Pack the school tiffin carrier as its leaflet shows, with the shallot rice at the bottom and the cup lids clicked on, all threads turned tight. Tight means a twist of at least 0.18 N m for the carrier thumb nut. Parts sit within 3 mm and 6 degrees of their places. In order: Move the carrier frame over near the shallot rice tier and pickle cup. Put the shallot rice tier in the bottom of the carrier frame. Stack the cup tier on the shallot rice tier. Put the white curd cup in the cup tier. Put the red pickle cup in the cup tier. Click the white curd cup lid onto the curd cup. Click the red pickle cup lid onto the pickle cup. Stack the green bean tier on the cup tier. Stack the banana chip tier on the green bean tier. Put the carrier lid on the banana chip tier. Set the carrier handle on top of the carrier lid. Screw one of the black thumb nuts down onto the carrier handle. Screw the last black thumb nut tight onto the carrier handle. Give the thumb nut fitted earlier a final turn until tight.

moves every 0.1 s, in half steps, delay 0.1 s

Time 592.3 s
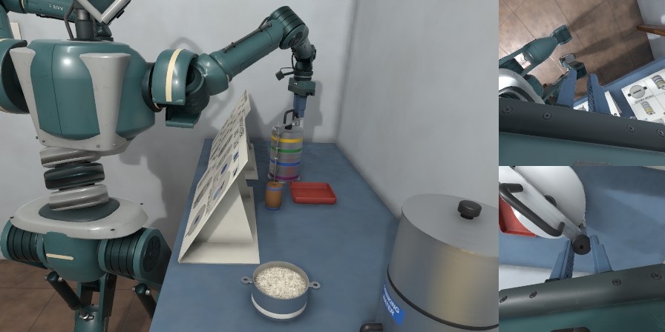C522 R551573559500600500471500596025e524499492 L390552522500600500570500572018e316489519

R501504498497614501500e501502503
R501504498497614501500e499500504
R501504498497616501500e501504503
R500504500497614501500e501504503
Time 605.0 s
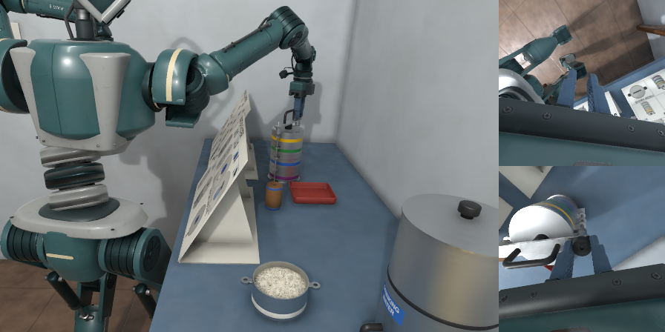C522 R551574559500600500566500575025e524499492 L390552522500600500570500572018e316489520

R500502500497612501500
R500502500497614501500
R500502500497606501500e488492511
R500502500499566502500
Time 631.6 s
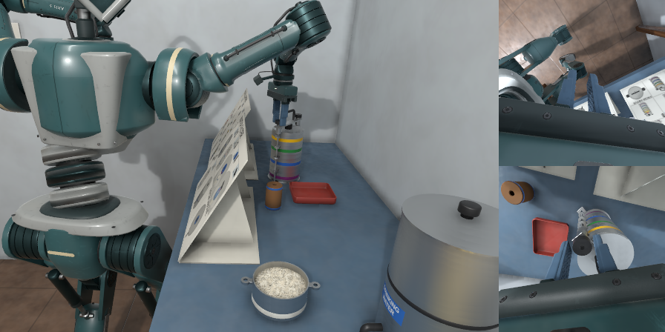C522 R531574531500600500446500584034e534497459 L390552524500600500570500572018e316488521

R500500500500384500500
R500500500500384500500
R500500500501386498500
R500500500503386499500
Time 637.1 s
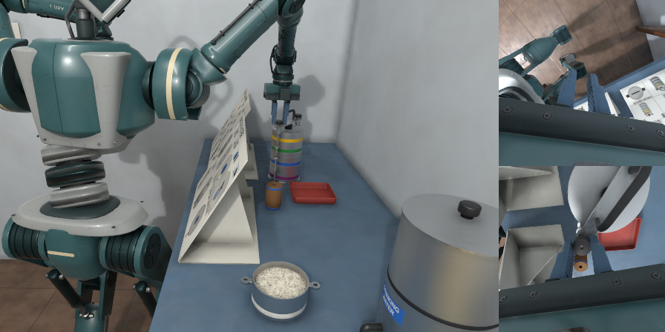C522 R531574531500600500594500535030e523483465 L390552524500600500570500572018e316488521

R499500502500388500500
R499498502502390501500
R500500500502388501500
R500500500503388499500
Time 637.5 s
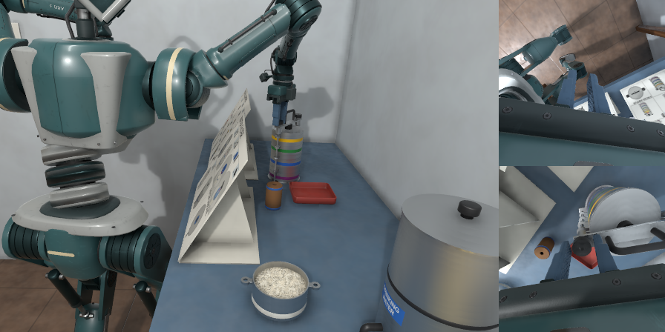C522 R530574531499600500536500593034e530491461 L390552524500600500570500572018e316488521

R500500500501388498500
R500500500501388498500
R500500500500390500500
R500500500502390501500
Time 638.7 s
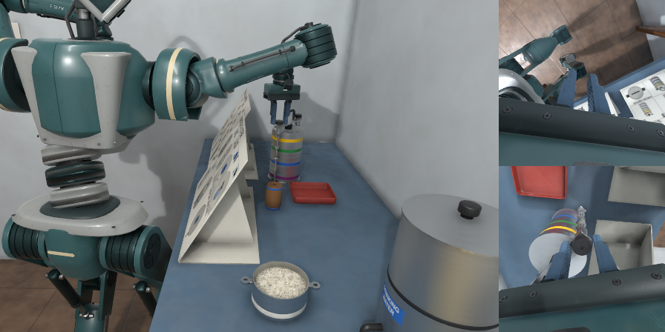C522 R530574531500600500410500456034e539509457 L390552524500600500570500572018e316488521

R500500500501390498500
R500500500500388500500
R500500500500388500500
R500502500500388500500
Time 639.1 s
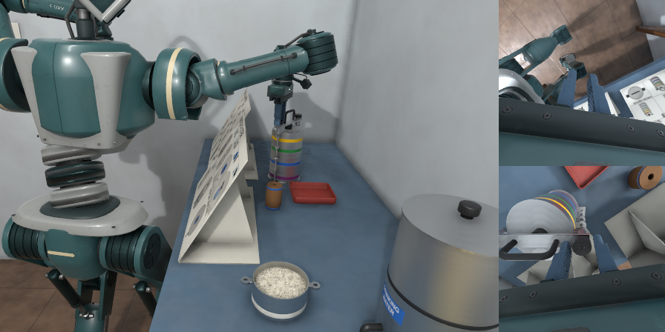C522 R531574531500600500482500402034e541513457 L390552524500600500570500572018e316488521

R500500500500388500500
R500500500502388501500
R500500500502390501500
R500500500501388498500
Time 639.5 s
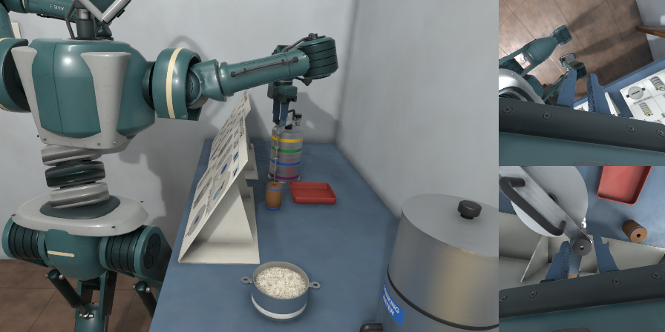C522 R531574531500600500552500415034e541514457 L390552524500600500570500572018e316488521

R500500500501404498486
R500500500500482500500
R500500500499566502500e500500500
R500500500500604500500
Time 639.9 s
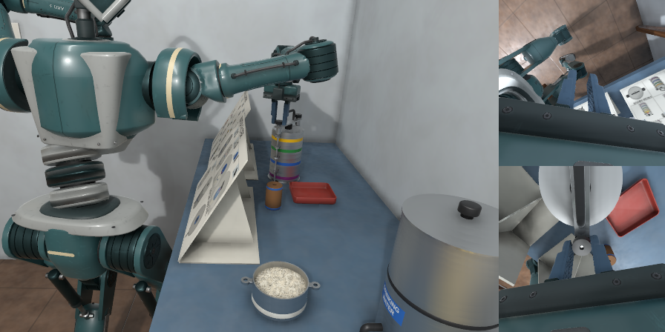C522 R530575531500600500589500455026e542516457 L390552524500600500570500572018e316488521

R500500500500612500500
R500500500499612502493
R500500500499612502504
R500500500497612501500e497490501
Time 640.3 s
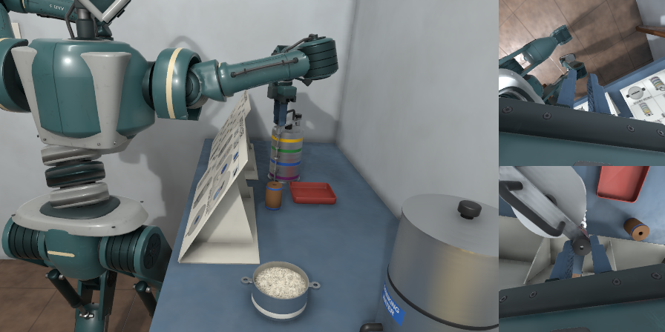C522 R530575531500600500530500405025e541514457 L390552524500600500570500572018e316488521

R500500500497612501500
R500500500497614501500
R500500500500612500500
R500500500500612500500
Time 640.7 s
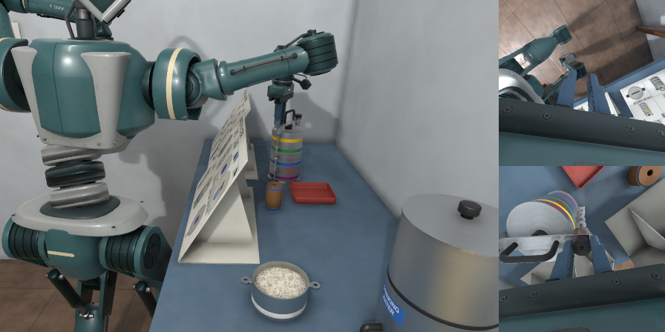C522 R530575531500600500449500414025e540511457 L390552524500600500570500572018e316488521

R500500500499612502500
R500500500499612502500e495486502
R500502500497612501500
R500502500497612501500
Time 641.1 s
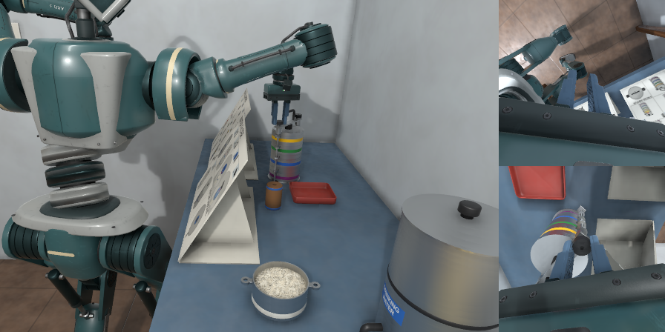C522 R530575531500600500400500491025e539506458 L390552524500600500570500572018e316488521

R500502500499612502500
R500502500500612500500
R500502500500612500500
R500502500499612502500
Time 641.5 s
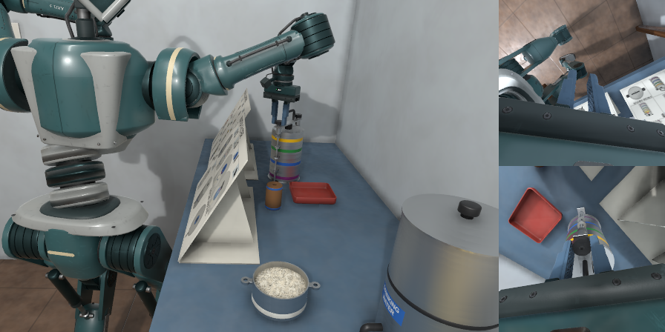C522 R530575531500600500420500560025e537502458 L390552524500600500570500572018e316488521

R500502500497612501500
R500502500497612501500e483472511
R500502500497612501500
R500502500497612501500
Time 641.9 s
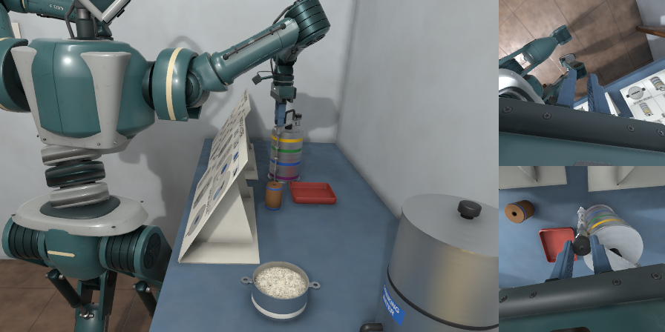C522 R530575531500600500501500600025e532494460 L390552524500600500570500572018e316488521

R500502500497612501500
R500504500498612499500
R500504500498612499500
R500504500497612501500
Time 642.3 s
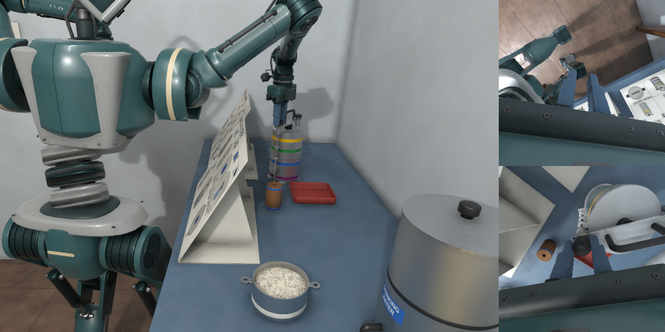C522 R531574531500600501568500573025e527487463 L390552524500600500570500572018e316488521

R500504500499604502500e472472520
R500504500499566502500
hold
hold
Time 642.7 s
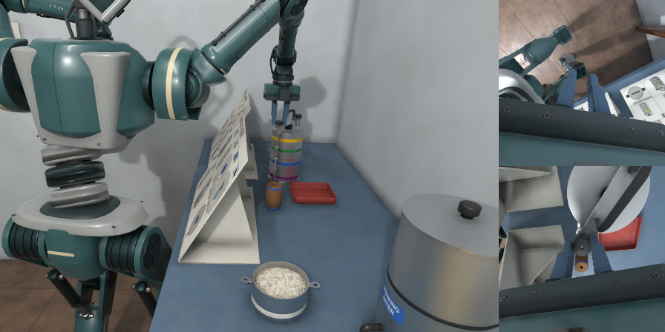C522 R531574531500600501599500511025e521481467 L390552524500600500570500572018e316488521

hold
R500500500500500500500
hold
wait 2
R500502500500452500510
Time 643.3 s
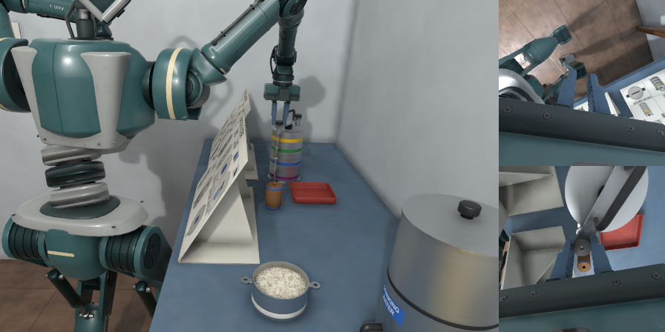C522 R531574531500600500599500510025e521481467 L390552524500600500570500572018e316488521

R499502502500404500509
R500502500500388500500
R500500500500388500500
R500500500503388499500
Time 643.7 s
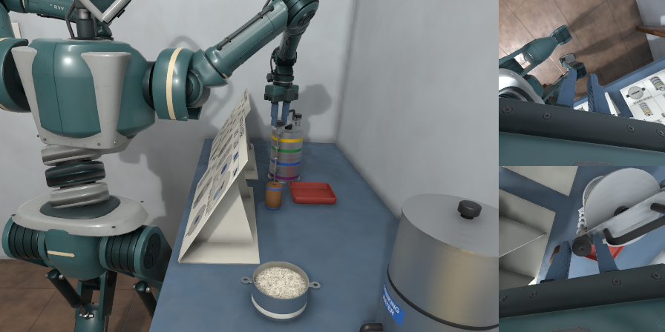C522 R530575531500600500564500577034e528488463 L390552524500600500570500572018e316488521

R500500500503390499500
R500500500500390500500
R500500500500388500500
R500500500500388500500
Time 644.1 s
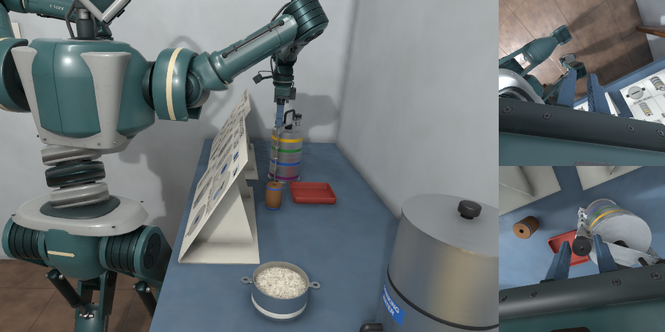C522 R530575531500600500497500600034e532494461 L390552524500600500570500572018e316488521

R500500500503388499500
R500500500503388499500
R500500500500388500500
R500500500500388500500
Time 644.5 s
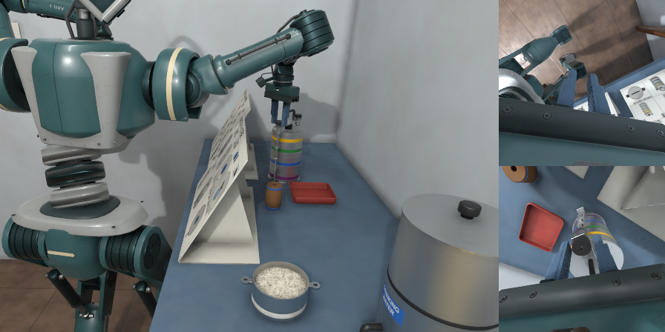C522 R530575531500600500417500556034e537503458 L390552524500600500570500572018e316488521

R500500500500388500500
R500500500503388499500
R500500500503388499500
R500500500500388500500
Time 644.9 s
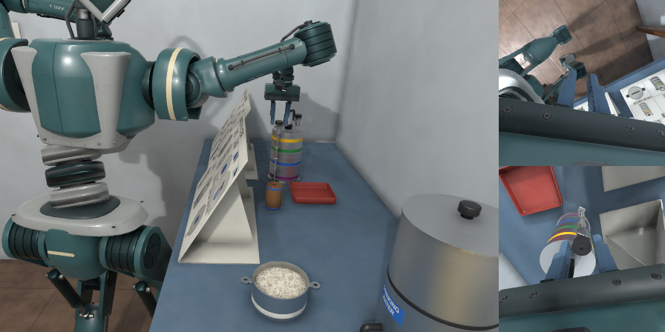C522 R530575531500600501401500487034e539507458 L390552524500600500570500572018e316488521

R500500500500388500500
R500500500500388500500
R500500500501390498500
R500500500503388499500
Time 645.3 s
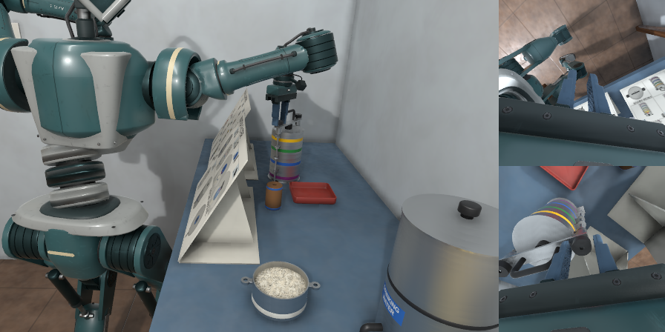C522 R531575531500600500452500412034e540511457 L390552524500600500570500572018e316488521

R500502500500388500500
R500500500500388500500
R500500500500388500500
R500500500500388500500
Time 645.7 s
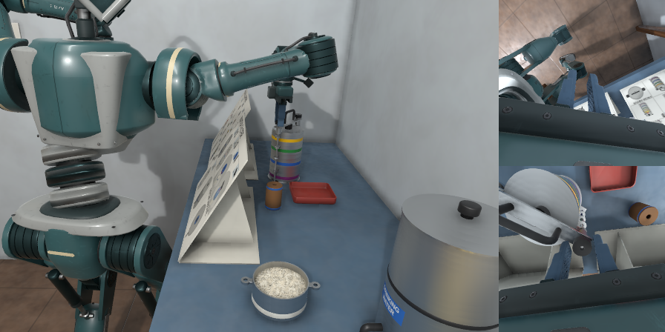C522 R530575531500600500523500403034e541513457 L390552524500600500570500572018e316488521

R500500500501388498500
R500500500503388499500
R500500500502404501486
R500500500500482500500
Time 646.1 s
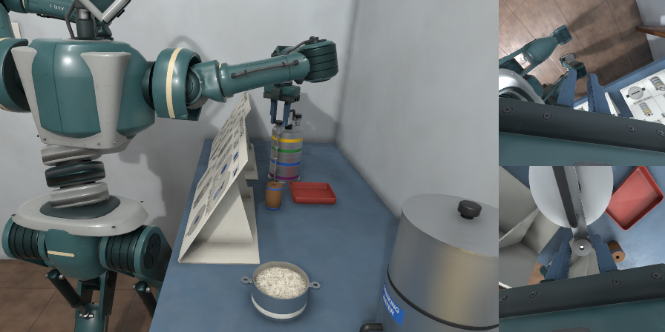C522 R530575531500600501591501458030e542516457 L390552524500600500570500572018e316488521

R500500500498564499500e499498502
R500500500497604501500
R500500500499612502500
R500500500500614500493
